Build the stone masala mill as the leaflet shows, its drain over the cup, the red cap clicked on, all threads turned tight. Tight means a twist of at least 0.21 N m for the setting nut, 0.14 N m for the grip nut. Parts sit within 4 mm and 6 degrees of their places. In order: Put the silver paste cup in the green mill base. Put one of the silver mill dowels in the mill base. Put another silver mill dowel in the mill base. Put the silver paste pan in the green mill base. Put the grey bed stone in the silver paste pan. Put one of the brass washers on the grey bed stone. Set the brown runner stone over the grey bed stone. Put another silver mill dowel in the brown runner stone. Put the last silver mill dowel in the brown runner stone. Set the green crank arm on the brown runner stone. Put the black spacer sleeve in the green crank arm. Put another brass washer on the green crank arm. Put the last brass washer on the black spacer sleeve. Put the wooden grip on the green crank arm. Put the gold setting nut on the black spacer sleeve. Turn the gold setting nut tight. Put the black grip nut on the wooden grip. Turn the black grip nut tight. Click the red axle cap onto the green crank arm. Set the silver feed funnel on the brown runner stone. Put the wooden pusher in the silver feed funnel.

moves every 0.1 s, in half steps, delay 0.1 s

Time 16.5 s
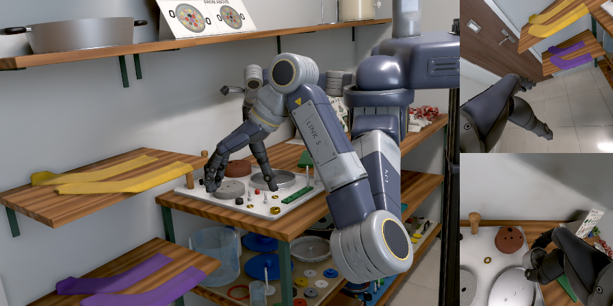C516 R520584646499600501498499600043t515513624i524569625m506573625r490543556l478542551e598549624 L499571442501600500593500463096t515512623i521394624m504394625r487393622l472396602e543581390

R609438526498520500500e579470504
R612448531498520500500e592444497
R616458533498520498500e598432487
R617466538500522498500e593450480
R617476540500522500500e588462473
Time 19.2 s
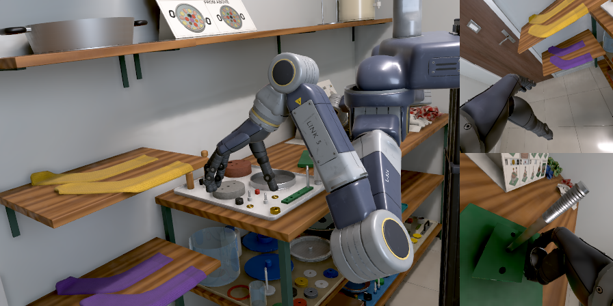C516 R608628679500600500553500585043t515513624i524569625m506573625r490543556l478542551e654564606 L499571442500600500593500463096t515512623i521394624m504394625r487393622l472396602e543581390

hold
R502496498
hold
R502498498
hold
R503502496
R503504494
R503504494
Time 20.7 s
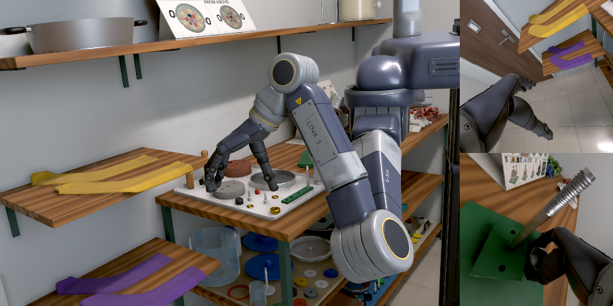C516 R608631679500600500553500585043t515513624i524569626m506573625r490543556l478542551e654565606 L499571442500600500593500463096t515512623i521394624m504394625r487393622l472396602e543581390

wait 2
Rt502514498i499492498m500492498
Rt500505500i500497500m500497500
Rt500499500i500501500m500501500
Rt500498500i500502500m500502500
Rt500497500i500503500m500503500
Rt500496500i500504500m500504500
Rt500493500i500515500m500511500r500500503l500499504
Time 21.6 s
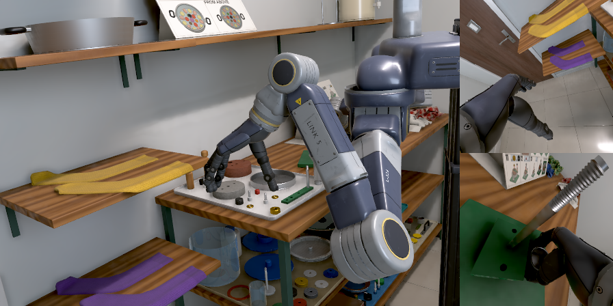C516 R608631679500600500553500585051t515509624i524573626m506577625r490543556l478542551e654566606 L499571442500600500593500463096t515512623i521394624m504394625r487393622l472396602e543581390

Rt500497500m500509500r500499504l500499503
Rt500499500i499508500r500498507l501498506
Rt500502500r500499504l501500503
Rr500501503l500500503
R502496498500502500500r500500502l500500502
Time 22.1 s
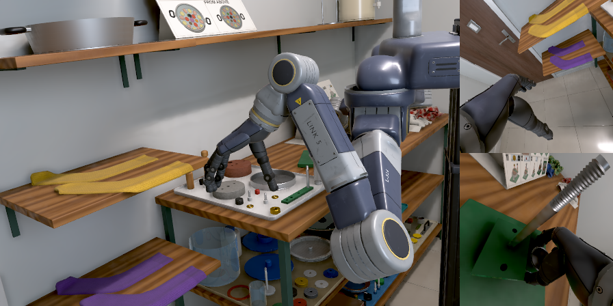C516 R608631679500600500553500585064t515507624i523586626m506586625r490541563l478540557e654566606 L499571442500600500593500463096t515512623i521394624m504394625r487393622l472396602e543581390

R502484498r500500502
R500472500
R500462498500498500500r500499501l501500501e506478501
R500458498e508476499
R502462498r500499501l501499501e506478501
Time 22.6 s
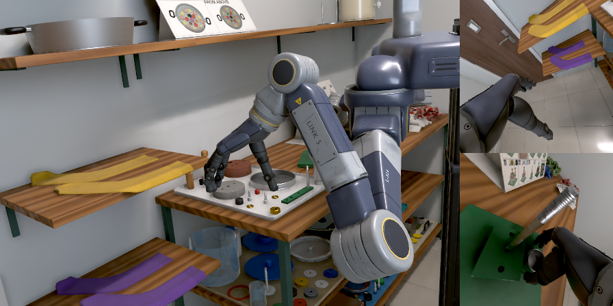C516 R608624679500600500553500585064t515507624i523586626m506586625r490541565l479540559e655562606 L499571442500600500593500463096t515512623i521394624m504394625r487393622l472396602e544581390

R502472498
R500484500
R500494498
hold
hold
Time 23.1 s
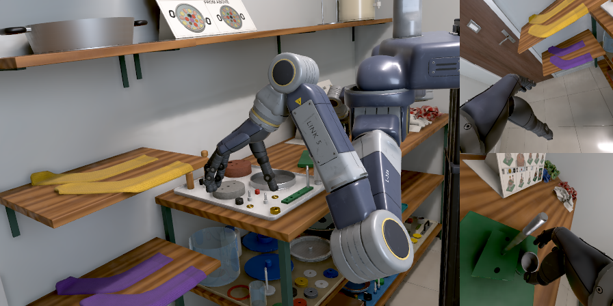C516 R608620678500600500553500585064t515507624i523586626m506586625r490540566l479539560e655560606 L499571442500600500593500463096t515512623i521394624m504394625r487393622l472396602e543581390

hold
Rt500498500i499503500m500495499
Rt500492500i497510500m499478490
Rt500485500i494515499m499465472
Rt500484499i494514498m500467460
Rt500489498i495509498m501482463
hold
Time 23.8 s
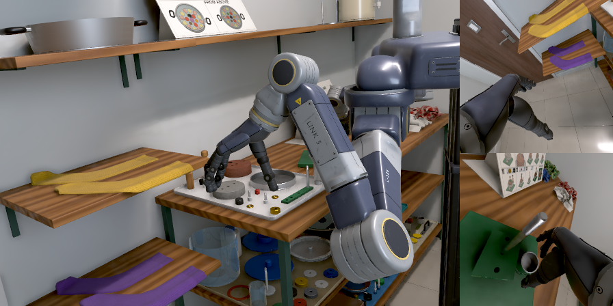C516 R608620678500600500553500585069t515491624i517603625m505546589r490540566l479539560e655560606 L499571442500600500593500463096t515512623i521394624m504394625r487393622l472396602e543581390

hold
Rm500500497
R500496498t500509501i500496501
R492484488500498502500t500516501i500489501
R478470474502494502500t500515498i500488501
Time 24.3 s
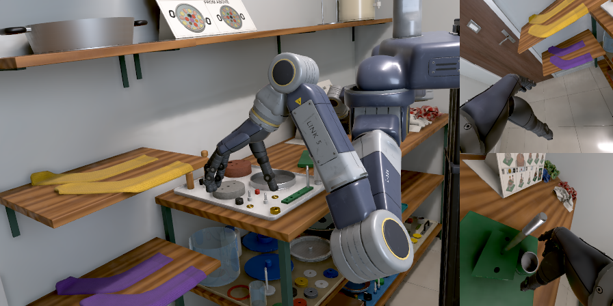C516 R607618678500600500552500585060t515497624i515599625m506544574r490540566l479539560e655559606 L499571442500600500593500463096t515512623i521394624m504394625r487393622l472396602e543581390

R458462452504492503500t500512492i500487494
R439464432501488504500t501512485i500487487e502488500
R428470418501486504500t501509486i501487484e495492505
R422476413501486504500t501511490i501490489e488496512
R421484410501486504500t501510496i501490495e476498520
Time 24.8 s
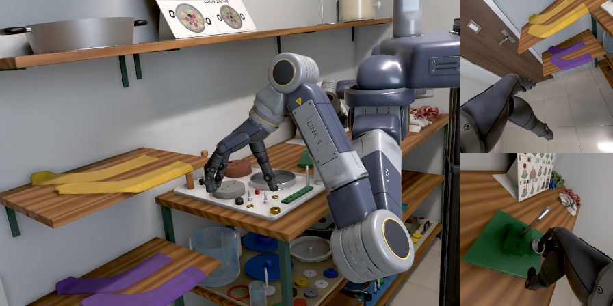C516 R590610659496600502543500591029t516517608i516577609m506544574r490540566l479539560e655557607 L499571442500600500593500463096t515512623i521394624m504394625r487393622l472396602e544581390

R419488410501486504500t501510499i501491499e465504526
R417490410501486504500t501508500i501495500e453510532
R417494410499486504500i501495500e443514536
R419496408499486504500t499495499i500498499l500500499e430514538
R419498408499486504500t500497500i500497500e417496542
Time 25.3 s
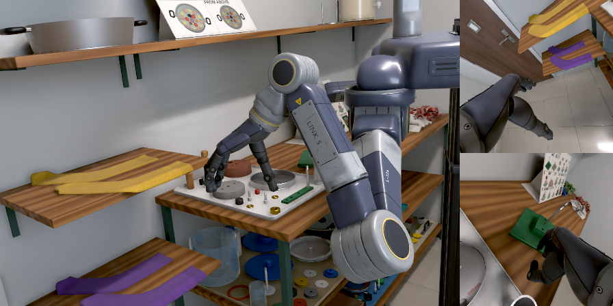C516 R565608632492600503529499596015t517525606i517567607m506544574r490540566l479539559e641560616 L499571442500600500593500463096t515512623i521394624m504394625r487393622l472396602e544581390

R419502410499488504500t500501500i500499500e402456547
R419504410501488504500e383432542
R419506410501486504500t500501499i500497499e373438530
R421510410499486506500t500504498i501494498m500500498r500501498l500501499e370456513
R421516410499488506500t500501500i500499500m501500500r500501500l500500501e370482501
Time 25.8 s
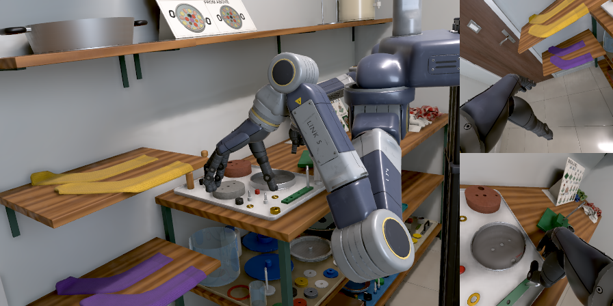C516 R544609609488599503518499598011t517528606i518564607m506544573r490540565l479539559e608546625 L499571442500600500593500463096t515512623i521394624m504394625r487393622l472396602e544581390

R420520412499488504500i499502501m500500501r500500501e368508488
R422528415499486504500i499503501e380528476
R426534417499486504500e390538466
R436546427499488504500e409542463
R448554440499490504500e428540462
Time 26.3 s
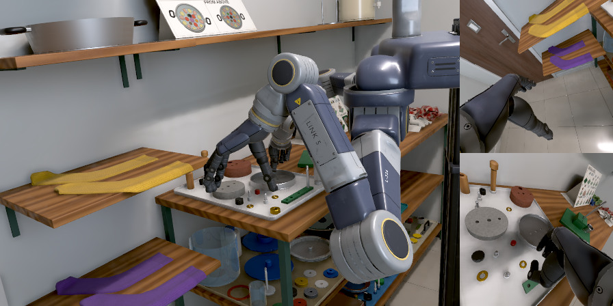C516 R521620585484599501505500600011t517528606i517566608m506544574r490540566l478539560e576553618 L499571442500600500593500463096t515512623i521394624m504394625r487393622l472396602e544581390

R466550461499494504500e452530471
R485540481
R497522493
hold
hold
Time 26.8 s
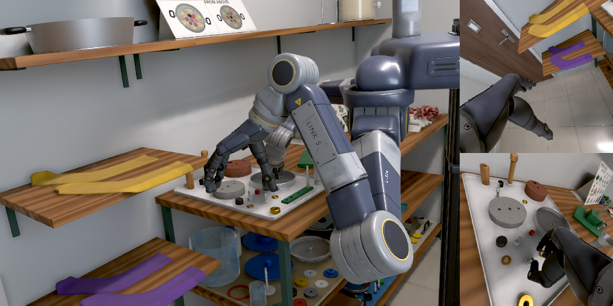C516 R518627581483599501504500600011t517528606i517566608m506544574r490540566l478539560e569559613 L499571442500600500593500463096t515512623i521394624m504394625r487393622l472396602e544581390

hold
hold
hold
R502500502
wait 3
R502514500
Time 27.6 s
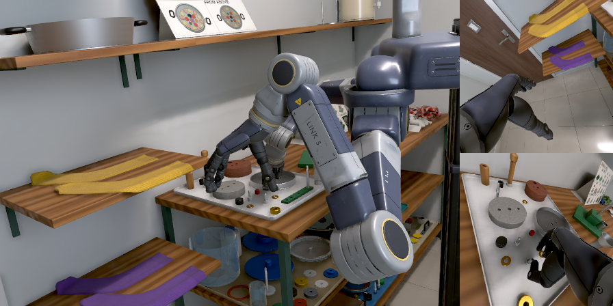C516 R517627581483598501504500600011t517528606i517566608m506544574r490540566l478539560e569559613 L499571442500600500593500463096t515512623i521394624m504394625r487393622l472396602e544581390

R502528500
R502532500
R502530500
R502526498
R504522499e495506495
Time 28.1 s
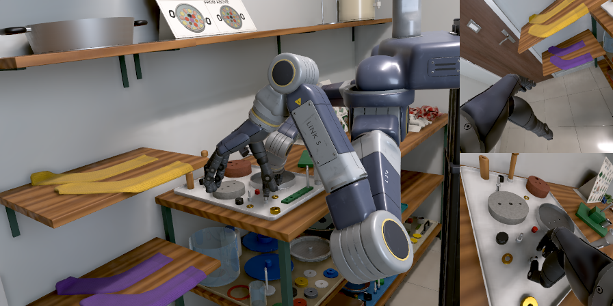C516 R517635581483599500504500600011t517528606i517566608m506544574r490540566l478539560e569563612 L499571442500600500593500463096t515512623i521394624m504394625r487393622l472396602e544581390

R504514501
hold
hold
Rt500504500i500496500
Rt501505500i501495500
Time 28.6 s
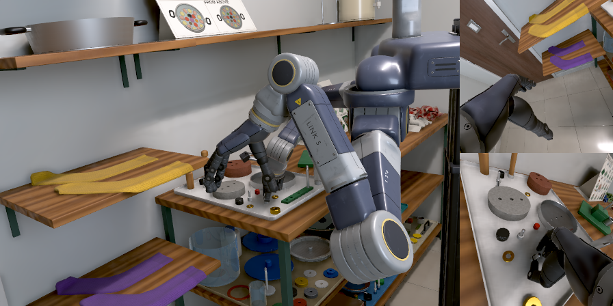C516 R518637581483598501504500600008t517530607i518564608m506544574r490540566l478539560e569563612 L499571442500600500593500463096t515512623i521394624m504394625r487393622l472396602e544581390

Ri501495500
Rt500502500i501495500
Rt500501500i501495500
Rt500502500i500495500
Rt500503500i500495500
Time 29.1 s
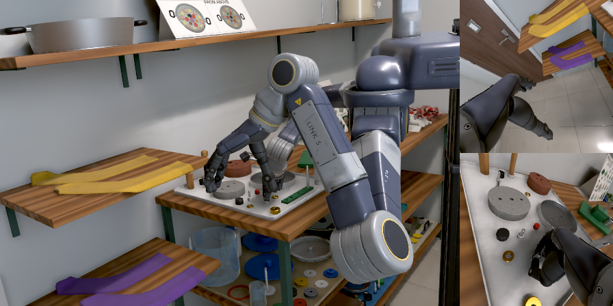C516 R518637581483598500504500600001t518534607i519556608m506544574r490540566l478539560e569563612 L499571442500600500593500463096t515512623i521394624m504394625r487393622l472396602e544581390

Rt500503500i500495500
Rt500499499i500499499
Rt500501498i500497498m500500499r500500499l501501498
Rt501503497i501497497m500500497r500500497
Ri501496498l501500497
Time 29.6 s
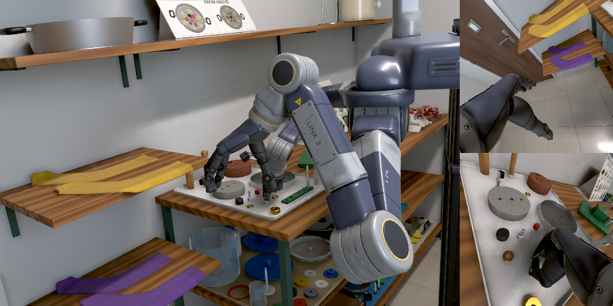C516 R518637581483599501504500600000t518535605i519555608m506544572r490540564l479540558e569563612 L499571442500600500593500463096t515512623i521394624m504394625r487393622l472396602e544581390

Rt500504499m500500497r500500497l500500497
Rm500500497r500500497
Rm500500497r500500497l500500498
R502496500t500503499m500500497r500500497l501501498
R502482500
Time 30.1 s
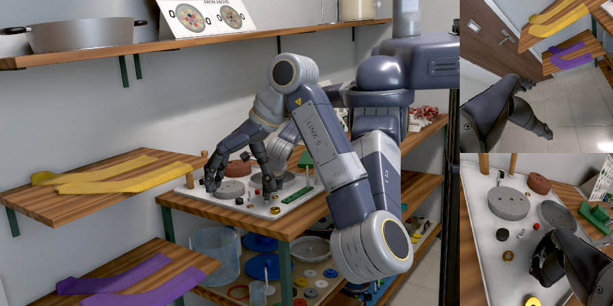C516 R518637581483599500504500600000t518535606i519555608m506544567r490540560l479540554e569563612 L499571442500600500593500463096t515512623i521394624m504394625r487393622l472396602e544581390

R502466502m500500497r500501498l500501498
R507454507500504500500
R515446517502508500500e514470515
R533440541502516500500i500495498m500501499r500501499e534466525
R550440562500524500500e559468533
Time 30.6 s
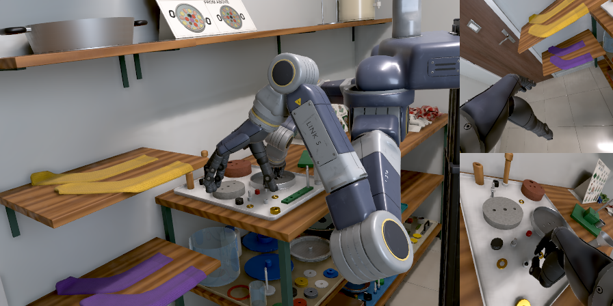C516 R523623587483598503513499599000t518535606i519554608m506544564r490541558l478541553e573557616 L499571442501600500593500463096t515512623i521394624m504394625r487393622l472396602e544581390

R561450578500530500500e577472536
R567462588502530500500e586474532
R571472590502530498500e591476527
R571478590502530498500e590478519
R571484592502530498500e591478513
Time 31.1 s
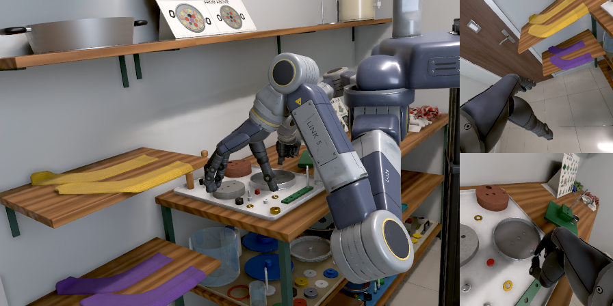C516 R539614609484598508538498593000t518535606i519554608m506545564r490541558l478541553e598550624 L499571442500600500593500463096t515512623i521394624m504394625r487393622l472396602e544581390

R573488593500530498500e594480507
R573490593502528498500e589482500
R573492593502528500500e581486492
R573496593502528498500e571486491
R573498591502528498500e563490487
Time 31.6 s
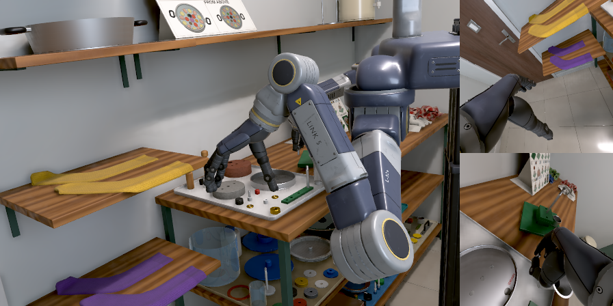C516 R561612638489598513563497577000t518535606i519554608m506545564r490541558l478541553e621545623 L499571442500600500593500463096t515512623i521394624m504394625r487393622l472396602e544581390

R571500590502528500500e555492486
R571502590502528498500e543498488
R573500593502530498500e532496490
R573506591500530498500e524502492
R568510586502528498500e515506495
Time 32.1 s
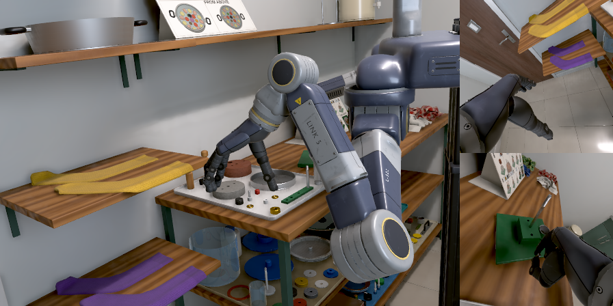C516 R581613664494599516582496557000t518535606i519554608m506545564r490541558l478541553e633544620 L499571442500600500593500463096t515512623i521394624m504394625r487393622l472396602e544581390

R559512576502524500500e504510499
R544514557502516500500e500508500
R530516536502510498500e498510502
R515518517
R505518505
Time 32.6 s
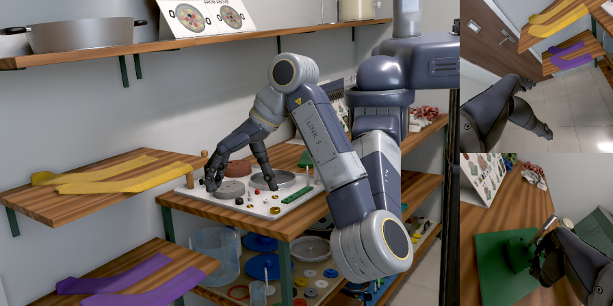C516 R590618676497598517588495547000t518535606i519554608m506545564r490541558l478541553e634547620 L499571442500600500593500463096t515512623i521394624m504394625r487393622l472396602e544581390

R500512498
hold
R500500498
hold
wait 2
R501498496
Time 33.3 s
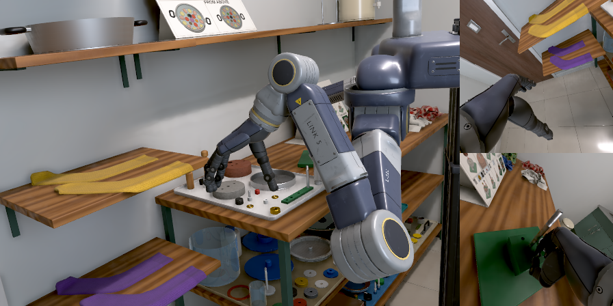C516 R590619676497598518588494547000t518535606i519554608m506545564r490541558l478541553e634548620 L499571442500600500593500463096t515512623i521394624m504394625r487393622l472396602e544581390

hold
hold
hold
R500504498
R500512498
R500514498
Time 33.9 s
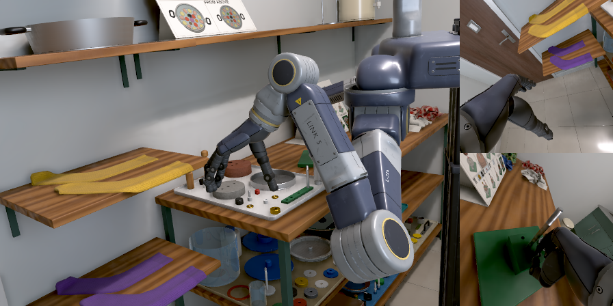C516 R590621675497598518588494547000t518535606i519554608m506545564r490541558l478541553e634549620 L499571442500600500593500463096t515512623i521394624m504394625r487393622l472396602e544581390

R502510498
R502506498t501503499i501495496r500501499
hold
hold
R500498498
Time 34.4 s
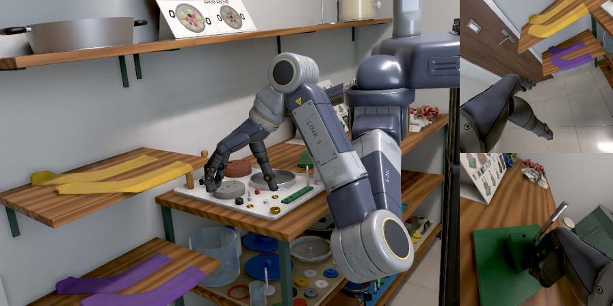C516 R590622675497598518588494547000t518535606i519554608m506545564r490542557l478541553e633550620 L499571442500600500593500463096t515512623i521394624m504394625r487393622l472396602e544581390

R500500498
R500506498
R500512498
hold
hold
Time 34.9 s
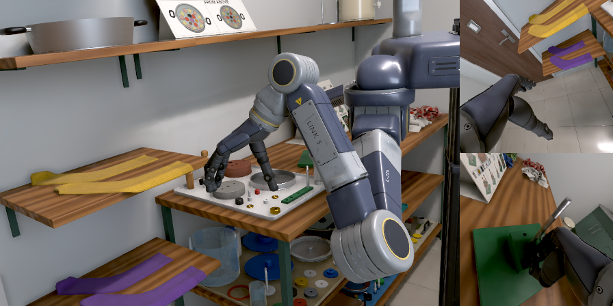C516 R590624675497598518588494547000t518535606i519554608m506545564r490542557l478541553e633551620 L499571442500600500593500463096t515512623i521394624m504394625r487393622l472396602e544581390

hold
Rt500502500i500498499
Rt500500499i500499500
Rt500498500i500501500
R502500498t500497501i500503500
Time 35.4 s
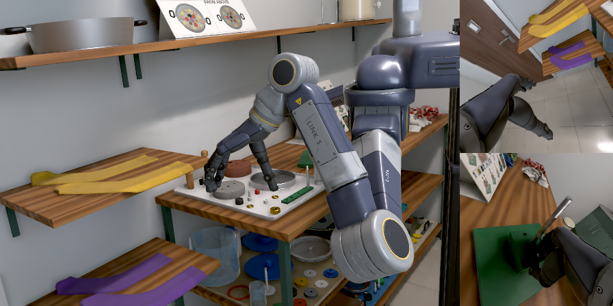C516 R589624675497598518588494547001t518534606i519554608m506545564r490542557l478541553e633551620 L499571442500600500593500463096t515512623i521394624m504394625r487393622l472396602e544581390

Rt500496500i499504499
Rt500495500i499508500m500500502r500499502l500500502
Rt500499500l500499504
R500494498t499499500i499506500m500499507r500498506
R500478498t499499500m500499507l500500503
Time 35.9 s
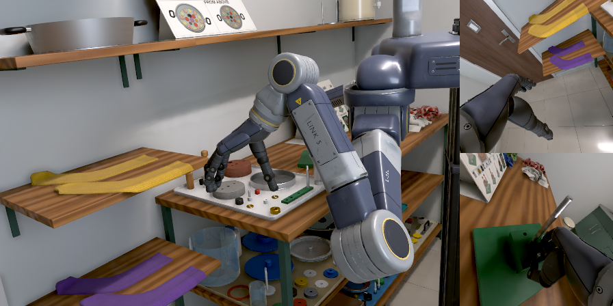C516 R589623675497598518588494547010t518529606i518564608m506544569r490540562l478540556e633551620 L499571442500600500593500463096t515512623i521394624m504394625r487393622l472396602e544581390

R495462493500498500500r500500504l500500502e502476500
R473466471498486502500r500500502e504474501
R449478446498476502500m500500502r500500502l500500501e496482501
R430490426500470502500l501500501e489492504
R419496418500468502500l501499502e472500509
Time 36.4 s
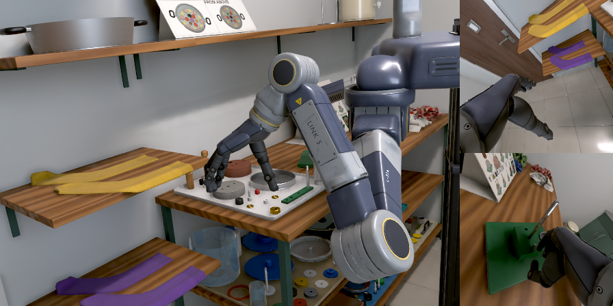C516 R577617662492598516578496563011t517528606i517565608m506543574r490540565l479540559e633546620 L499571442500600500593500463096t515512623i521394624m504394625r487393622l472396602e544581390

R416502414500468502500l500499501e463506512
R414504413498468502500l500500501e453508514
R416504414498470502500e443508514
R416506414500470502500e435510512
R416508414498470500500e427512511
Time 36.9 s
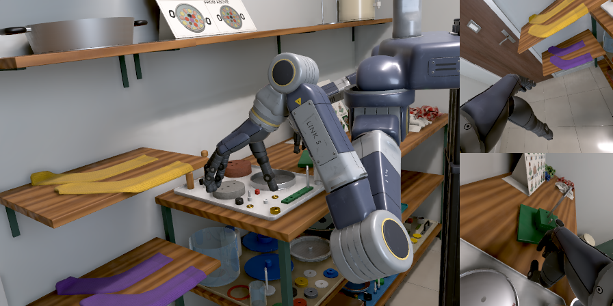C516 R555619641488598513558497581011t517528606i517565608m506543574r490540566l479539560e619548624 L499571442500600500593500463096t515512623i521394624m504394625r487393622l472396602e543581390

R416508414498472502500e422518506
R416508414498472502500e416520501
R416508415498472502500e413516496
R416510415498470502500e412516490
R418510416500470502500e408516481
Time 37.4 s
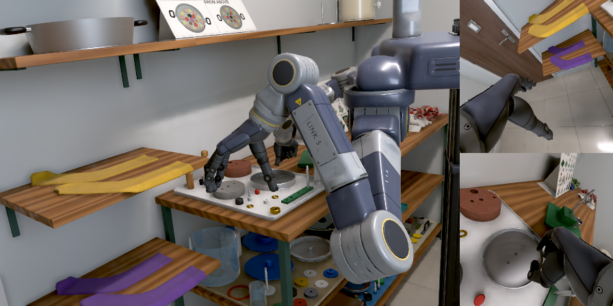C516 R531621617484599507534498594011t517528606i517565608m506543574r490540566l479539560e595553624 L499571442500600500593500463096t515512623i521394624m504394625r487393622l472396602e544581390

R418512416500470502500e409516475
R418514416498472502500e412518470
R425514423498472500500e421514467
R435516433498474500500e435512468
R452514451498482502500e452510473
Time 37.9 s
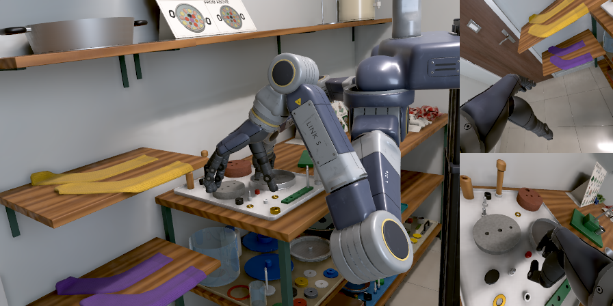C516 R508626593484599501506500600011t517528606i517565608m506543574r490540566l479539560e572557615 L499571442501600500593500463096t515512623i521394624m504394625r487393622l472396602e544581390

R469512468500492502500
R487508483500496502500
hold
hold
hold
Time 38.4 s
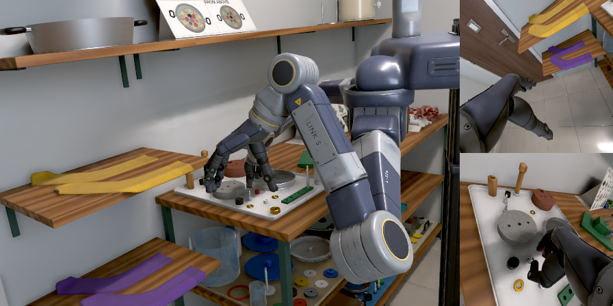C516 R505627590483598501503500600011t517528606i517565608m506543574r490540566l479539560e568558613 L499571442500600500593500463096t515512623i521394624m504394625r487393622l472396602e544581390

hold
hold
R502500502
hold
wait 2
R504514501
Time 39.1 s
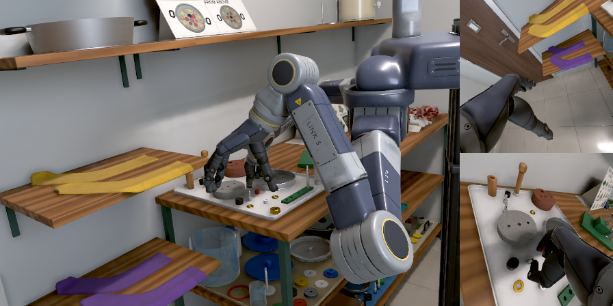C516 R504628590483598501503500600011t517528606i517565608m506543574r490540566l479539560e568558613 L499571442500600500593500463096t515512623i521394624m504394625r487393622l472396602e544581390

R504528501
R502532502
R502530500
R502526500e497510495
R502524500e495506495
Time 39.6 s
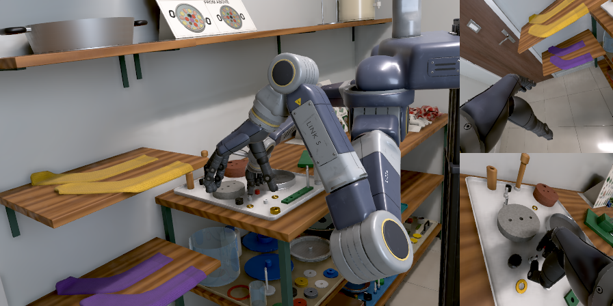C516 R505636591483598501503500600011t517528606i517565608m506543574r490540566l479539560e568562612 L499571442500600500593500463096t515512623i521394624m504394625r487393622l472396602e544581390

R502514500
hold
hold
Rt500505500i500495500
hold
Ri501495500
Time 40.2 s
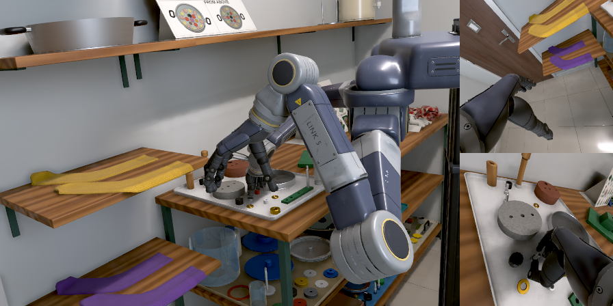C516 R505637591483598501503500600005t517532607i518561608m506543574r490540566l479539560e568563612 L499571442500600500593500463096t515512623i521394624m504394625r487393622l472396602e544581390

Ri501495500
Rt500501500i500495500
Rt500502500i500495500
Rt500503500i500495500
Rt501503500i501495500
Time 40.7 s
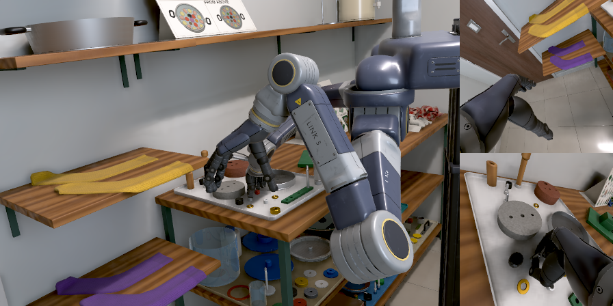C516 R505637591483598501503500600000t517535607i519555609m506543574r490540566l479539560e568563612 L499571442500600500593500463096t515512623i521394624m504394625r487393622l472396602e544581390

Rt500500499i500499499
Rt501502497i501497497m500500498r500500499l500500498
Rt501503497m500500497r500500497
Rt501504498i501496498m500500497l501500497
Rm500500497r500500497
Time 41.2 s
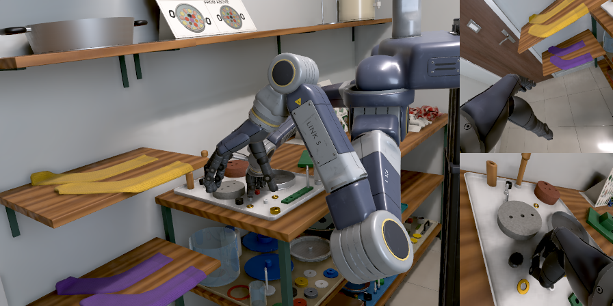C516 R505637591483598501503500600000t518535605i519554608m506543571r491540563l479539558e568563612 L499571442500600500593500463096t515512623i521394624m504394625r487393622l472396602e544581390

Rt500503499m500500497r500500497l501501498
Rm500500497l500500498
R502490498m500500497r500500497l500500498
R502474500
R508462510500498500500m500500497r499501498l500501498
